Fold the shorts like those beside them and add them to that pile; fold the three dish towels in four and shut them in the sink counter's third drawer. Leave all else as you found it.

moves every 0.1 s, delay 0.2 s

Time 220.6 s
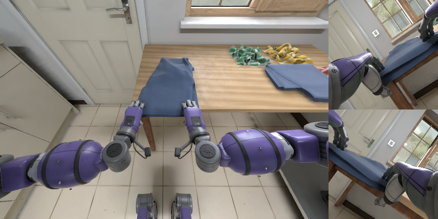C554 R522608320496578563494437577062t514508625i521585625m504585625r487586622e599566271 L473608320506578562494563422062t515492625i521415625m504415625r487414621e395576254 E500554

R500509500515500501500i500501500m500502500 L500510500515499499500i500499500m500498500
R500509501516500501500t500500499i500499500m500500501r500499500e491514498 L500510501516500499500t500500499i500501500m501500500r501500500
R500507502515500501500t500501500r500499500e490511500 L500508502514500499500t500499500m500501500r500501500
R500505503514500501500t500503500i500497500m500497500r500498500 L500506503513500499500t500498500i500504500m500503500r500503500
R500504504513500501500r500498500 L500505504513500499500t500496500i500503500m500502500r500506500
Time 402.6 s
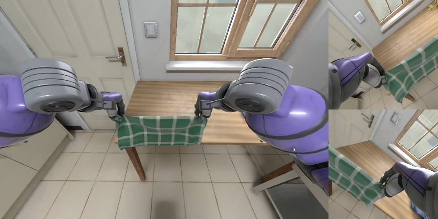C543 R532575319500600504492496600000t517544622i524557626m504557625r488552622e594569275 L459575318500600502492502400000t517455621i520440625m504442625r487446622e389551270 E500543

hold
hold
R501502498 L500502498
R502505496e507496495 L501505497
R502506495e510494494 L501506496
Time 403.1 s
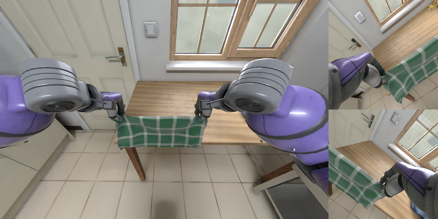C543 R532575318500600504492496600000t517544622i524557626m504557625r488552622e595569275 L459575317500600502492502400000t517455621i520440625m504442625r487446622e389551269 E500543

R502507495e510494494 L501507496
R501513497e511495492 L500514497500501500500
R501520498e512496490 L500521498
R500524498e510502488 L500524498500500500500
R500525498e506507487 L500524498
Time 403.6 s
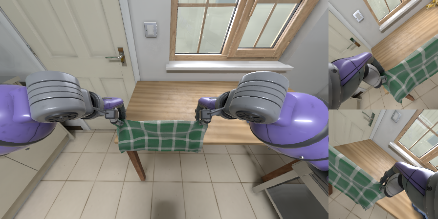C543 R533581316500600504492496600000t517544622i524557626m504557625r488552622e600567271 L460581316500600502491502400000t517455621i520440625m504442625r487446622e388553267 E500543

R500525498e504509487 L499525499
R500525498e504509488 L499525499
R500525499e503509488 L500525498
R500525499e503508488 L500524498
R501525498 L500525499
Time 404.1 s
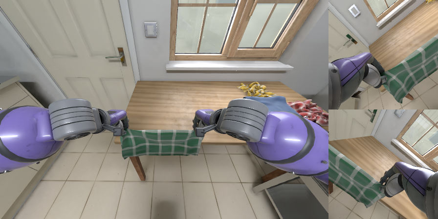C543 R533594315500600504492496600000t517544622i524557626m504557625r488552622e603571265 L460594315500600502492502400000t517455621i520440625m504442625r487446622e387558263 E500543

R501524500e500512488 L500524500
R500516509 L500517509
R500508518 L499509518
R500505523 L500505523
R500505523 L500504523
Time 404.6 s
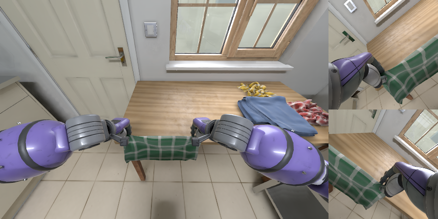C543 R533604319500600504492496600000t517544622i524557626m504557625r488552622e602575262 L460604318500600502492502400000t517455621i520440625m504442625r487446622e388563262 E500543

R500504523 L500505523
R501504523 L500505523
R500505524 L500504524
R501505523 L500504523
R500505523 L500505523e507500510
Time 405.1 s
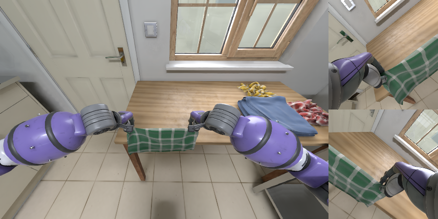C543 R533607332500600504492497600000t517544622i524557626m504557625r488552622e598576266 L460607332500600502492502400000t517455621i520440625m504442625r487446622e392565267 E500543

R500505523 L500505523
R500505522 L500504523
R501504523 L500504523
R500504522 L500504522
R500504522 L500504521
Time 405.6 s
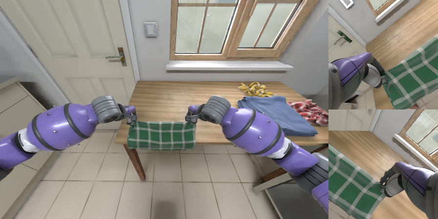C543 R533609343500600503492497600000t517544622i524557626m504557625r488552622e593577271 L460609343500600502492502400000t517455621i520440625m504442625r487446622e397565272 E500543

R500504521e492497509 L499504521
R501504520e493496509 L500504521
R501504521 L500504521
R500505521 L500505521
R500504521 L500504521
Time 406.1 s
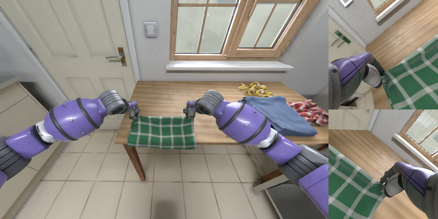C543 R533612355500600503492497600000t517544622i524557626m504557625r488552622e588576276 L460612354500600502492502400000t517455621i520440625m504442625r487446622e402566277 E500543

R500504520 L499504521
R500504521 L500504521
R501504521 L500504520
R500506518 L500505518
R500507516 L500507516
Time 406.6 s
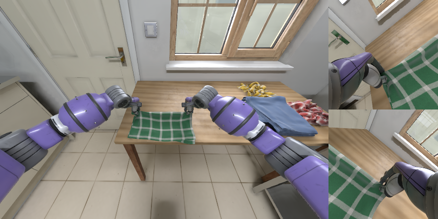C543 R533614367500600503492497600000t517544622i524557626m504557625r488552622e582575281 L460614367500600502492502400000t517455621i520440625m504442625r487446622e409567282 E500543

R500507514 L500508514
R500507514 L500507514e510498507
R501507514 L500507515e510497508
R501507515 L499507515
R500508515 L500509514
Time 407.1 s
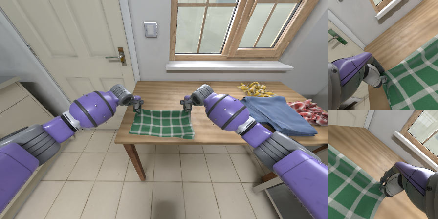C543 R533618374500600504492496600000t517544622i524557626m504557625r488552622e576574285 L460618374500600502492502400000t517455621i520440625m504442625r487446622e415566286 E500543

R500507514 L500506514
R500505509 L500504509
hold
hold
hold
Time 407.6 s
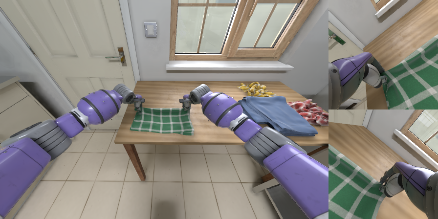C543 R533620380500600504491496600000t517544622i524557626m504557625r488552622e572573287 L460620379500600502492502400000t517455621i520440625m504442625r487446622e419566289 E500543

hold
R501502502501501500500 L500503502
R501505503 L500506503501500500500
R500507503502500500500 L500507503502500500500
R500506504 L499507504502500500500
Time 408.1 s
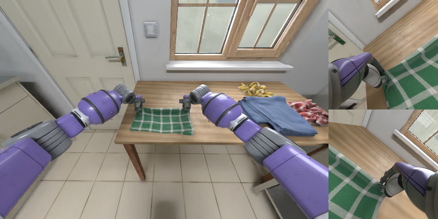C543 R533621380500600505492495600000t517544622i524557626m504557625r488552622e571573287 L460621380500600503492503400000t517455621i520440625m504442625r487446622e420567289 E500543

R500506504502500500500 L500506504502500500500
R500505504i496483493m500491496 L500505504t501484493i500516494m500507497
R500504502501500500500t500515494i497487495m500493498r500501500 L500504503502500500500t500488495i501514495m500506497
R500501502502500500500t499501500i498496498m500499499r500506500 L500501502t500490496i501513496m500505498
Rt499490502i500502499m500503500r500507499 Lt499495499i500510497m500504499r500498500
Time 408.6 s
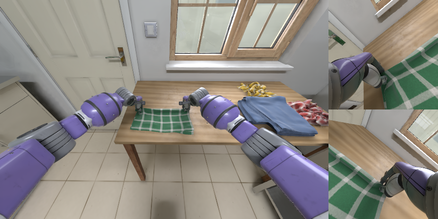C543 R533624382500600507492493599000t516544622i521558626m504557625r488552622e570574287 L460624382500600506492506401000t517455621i520440625m504442625r487446622e422568289 E500543

R500500502502500500500i499501500r500507500 L499500502501500500500t498505502i499503499m500499500r500495500
Rt499485502i499507500m500507500r500508500 L500500502502500500500t497514503i500497500m500495500r500493499
R500501502501500501500t499493501i500504500m500503500r500504500 Lt498511503i500498500m500497500
R500500502501500501500t500493501i500507500m500506501r500507500 L500500501502500499500t498514501i500492500m500493500r500491500
R500500501502500500500t500499500i500502500m500502500r500503500 L500500502t500504500i500498500m500498500r500496501
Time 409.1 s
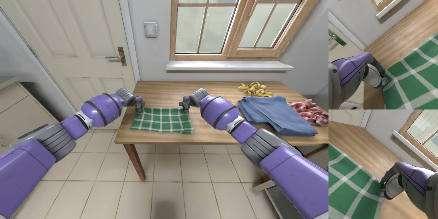C543 R533624383500599510492490599018t515530624i521563625m504563625r488562622e570575287 L460624382500600509492509401012t515466624i521439625m504439625r487440621e422569289 E500543

R499500501t500494500i500506500m500507500r500507500 L500500502501500500500t500507500i500493500m500494500r500493500
R500500502502500500500t500499500i500501500m500502500r500502500 L500500502502500500500t500502500i500498500m500498500r500498500
R500500504502500500500t500495500i500505500m500505500r500505500 L500500504502500500500t500506500i500494500m500494500r500494500
R500500505502500500500t500498500i500502500m500502500r500502500 L500500505502500500500t500502500i500498500m500498500r500498500
R500500507503500500500t500497500i500503500m500503500r500503500 L501499507503500500500t500504500i500496500m500496500r500496500
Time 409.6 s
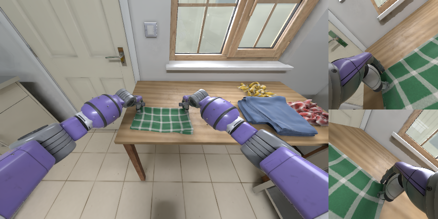C543 R533624384499599513492487599028t515526625i521568625m504568625r487569622e570575287 L460625384501599512492512401026t515474624i521433625m504433625r487432622e422569288 E500543

R500500507503500500500t500498500i500502500 L499501507503500500500
R500500507503500500500 L500500506503500500500
R500499507503500500500t500498500i500502500m500501500r500502500 L500500506503500500500t500502500i500498500m500498500r500498500
R500500506503500501500r500501500 L500500507503500500500i500499500
R500500506503500501500m500502500r500502500 L500500507503500499500t500502500i500499500
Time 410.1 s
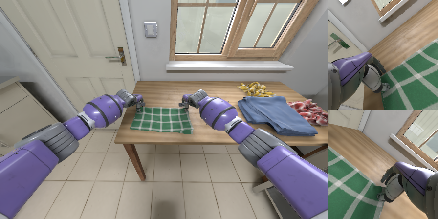C543 R533624388499598518492482598035t515522624i521572625m504571625r487572622e568575288 L460624387501599517492517402034t515478624i521428625m504428625r487428622e424569289 E500543

R500500507503500500500r500501500 L500500507503500499500
R500499507503500500500t501498500i500502500m500502500r500502500 L500499506503500500500t500502500i500498500m500498500r500499500
R500493505r500501500 L500493505
R500487502t501497500i500502500m500502500r500502500 L500486503t500502500i500498500m500498500r500498500
R500482501t500498500r500501500e506491503 L500482501
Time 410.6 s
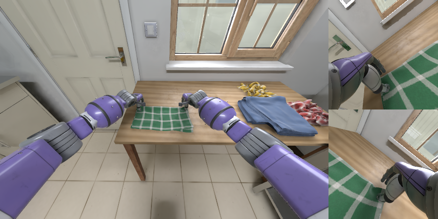C543 R533622392498597523492477597040t515520624i521574625m504574625r487575622e566575288 L460622391502598521492521403040t514481624i521426625m504426625r487426622e425569290 E500543

R500482501t500498500i500502500m500502500r500502500 L500482500t501503500i500497500m500498500r500497500
R501477498499500500500i500502500r500502500 L500476498i500498500
R500472494t500498500i500502500m500502500r500502500 L500473494499500500500i500498500m500498500r500497500
R500468493499500500500t500497500i500503500m500503500r500503500 L500469492498500500500t500502500i500498500m500497500e487486501
R500468492498500500500i500502500r500502500 L500468492498500500500t500502500i500498500r500498500e487485502
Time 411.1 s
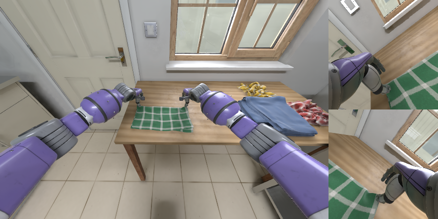C543 R533612391499597522492478597044t515517624i521577625m504576625r487577622e570571289 L460612390502598521492521403045t515483624i521423625m504423625r487423622e421566290 E500543

R500469492t500497500i500503500m500503500r500503500 L500468493498500500500t500503500i500497500m500497500r500497500
R500471493498500500500 L500472493498500500500
R500480496 L500480496
L500493498
hold
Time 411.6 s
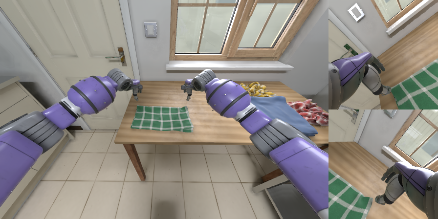C543 R533597387499598520492480598052t515514624i521580625m503580625r487581622e575567290 L460597387501598519492519402051t515486624i521420625m504420625r487419622e416559291 E500543

hold
hold
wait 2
L500501501
R499500500
hold
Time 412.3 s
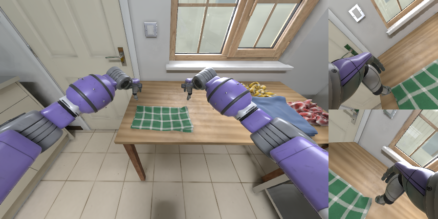C543 R533597387499598520492480598052t515514624i521580625m503580625r487581622e575566290 L460597386501598518492518402051t515486624i521420625m504420625r487419622e416559290 E500543

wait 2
E506498
E525493
E554484
E587475
E617466
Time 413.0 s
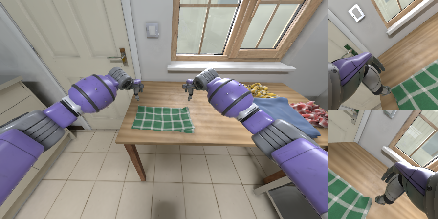C541 R546597383500598520501480598052t515514624i521580625m503580625r487581622e579567283 L473598389503598518484518403051t515486624i521420625m504420625r487419622e422560297 E505542

E640460
E653456
E658455
E651456
E636461
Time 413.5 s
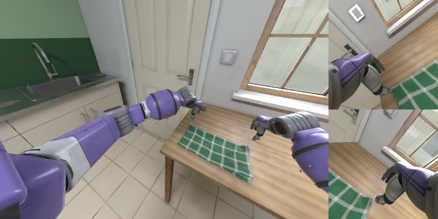C531 R627601325512598516558480579052t515514624i521580625m503580625r487581622e595571224 L572601372513598513430518431051t515486624i521420625m504420625r487419622e476564328 E541531

E612468
E579477
E545487
hold
hold
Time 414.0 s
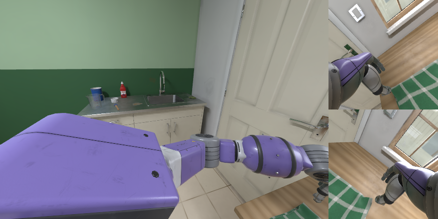C520 R659605227519598505594480527052t515514624i521580625m503580625r487581622e572575167 L644605298518598502402518488051t515486624i521420625m504420625r487419622e541568322 E578521

hold
hold
hold
hold
R490497497500500497500m501499500 L487497502500501499500
R480494494501500494500t500502500r500499500 L473493505500501497500
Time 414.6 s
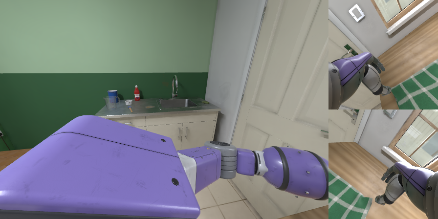C520 R659605223519598505595480525052t515514624i521580625m503580625r487581622e571575165 L645605295518598502402518491051t515486624i521420625m504420625r487419622e543568320 E580520

R474492493502500492500t500501500i500499500m500499500 L466492507500501496500
R473492493502500492500i500499500r500498500e484510473 L465492507500502496500
R475494493502500492500t500505500i500497500m500498500r500499500e485508475 L467493506500502497500
R476494493502500492500t500501500i500498500r500499500e485508477 L468493506500502497500
R475494493502500492500t500504500i500498500r500499500e484509479 L467494506500502497500
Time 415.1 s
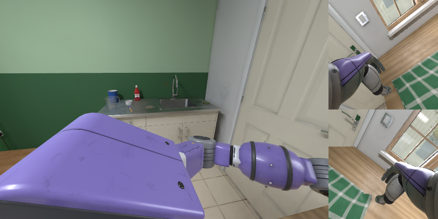C520 R647601220533594507591467524049t515515625i521579625m504579625r487579622e563580152 L630602298525597502403525493052t515486624i521420625m504420625r487419622e529569333 E580520

R475493493502501492500t500501500e484507481 L467493507500502497500
R475494494502501493500t500499500r500499500 L467493507500502497500
R475494494502500493500t499500500r500499500 L467493507500502496500
R475494493502500492500t500499500i500499500m500499500r500499500 L466493506500502496500e467487517
R475494493501500492500i500499500r500498500 L467493506500502497500
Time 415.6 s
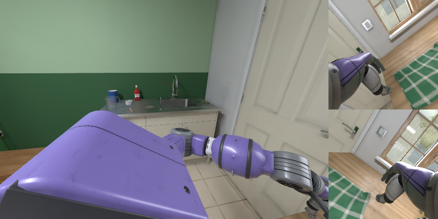C520 R634598216546588511585453522045t515517625i521577625m504578625r487578622e554584141 L612598301532595501405532497052t515486624i521420625m504420625r487419622e512567344 E580520

R475493493501500493500t500501500i500499500m500498500 L468493506500502497500
R475494493502500493500t500501500m500499500 L467493507500502497500
R476494494502500492500t500505500i500497500m500499500 L468493506500502497500
R477494494502501492500t500501500i500499500 L469494506500502497500
R485496496 L480496504
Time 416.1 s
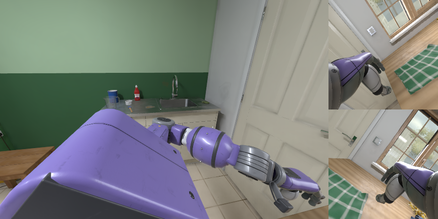C520 R621594213558580513578440520042t515519625i521576625m504576625r487576622e544587133 L595594305538593500407538500052t515486624i521420625m504420625r487419622e494558351 E580520

R495499499500500499500
hold
hold
hold
R499500500
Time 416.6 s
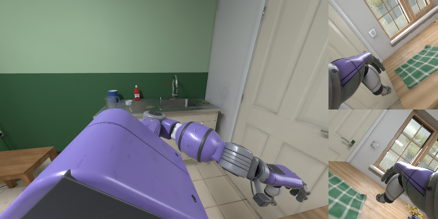C520 R617593212562578514575437519042t515519625i521575625m504576625r487576622e541588131 L590593306539592500408539501052t515486624i521420625m504420625r487419622e488554352 E580520

hold
L500500501
R499500500
hold
hold
hold
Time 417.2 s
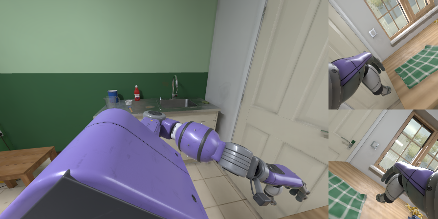C520 R617593212562578514575437519042t515519625i521575625m504576625r487576622e541588131 L590593306539592500408539501052t515486624i521420625m504420625r487419622e488554352 E580520

B501500501
B502503505
B503506512
B503509518
R500500501 B505512524
B506515530
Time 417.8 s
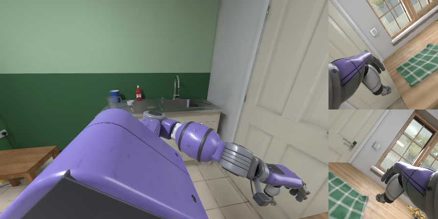C520 R617593212562578514575437519042t515519625i521575625m504576625r487576622e541588130 L590593306539592500408539501052t515486624i521420625m504420625r487419622e489554352 E580520

B508519537
B508522542
B509524547
B510526553
B511529558
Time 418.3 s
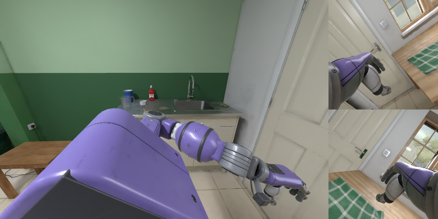C520 R617593212562578514575437519042t515519625i521575625m504576625r487576622e539588129 L590593306539592500408539501052t515486624i521420625m504420625r487419622e491554351 E580520

B512531560
B513534566
B513535570
B513537572
B513538574
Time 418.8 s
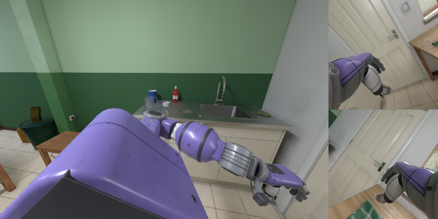C520 R617593212562578514575437519042t515519625i521575625m504576625r487576622e541588131 L590593306539592500408539501052t515486624i521420625m504420625r487419622e488554352 E580520

B514540577
B514540578
B515541581
B515541582
B515542582
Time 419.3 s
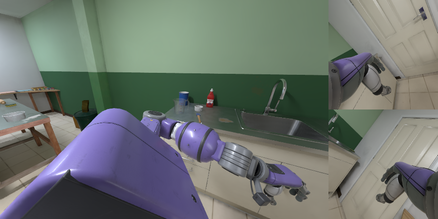C520 R617593212562578514575437519042t515519625i521575625m504576625r487576622e538588127 L590593306539592500408539501052t515486624i521420625m504420625r487419622e491554350 E580520

B515542581
B515541580
B514541580
B514540578
B514539577
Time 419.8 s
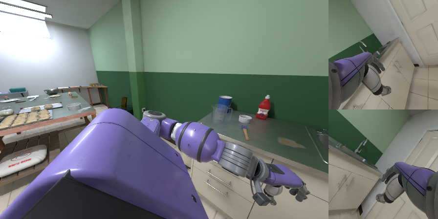C520 R617593212561578514575437519042t515519625i521575625m504576625r487576622e541588131 L590593306539592500408539501052t515486624i521420625m504420625r487419622e488554352 E580520

B514538575
B513537572
B512534566
B512531562
B511529558
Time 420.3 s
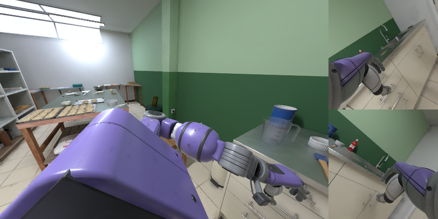C520 R617593212561578514575437519042t515519625i521575625m504576625r487576622e541588131 L590593306539592500408539501052t515486624i521420625m504420625r487419622e488554352 E580520

B511528555
B510526550
B509522544
B507519538
B507517533
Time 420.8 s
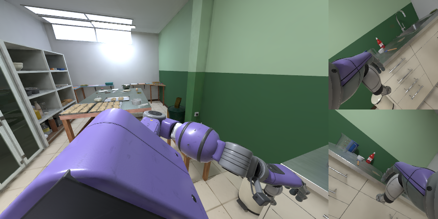C520 R617593212562578514575437519042t515519625i521575625m504576625r487576622e541588131 L590593306539592499408539501052t515486624i521420625m504420625r487419622e488554352 E580520

B506514528
B505511522
B503507515
B502504508
hold
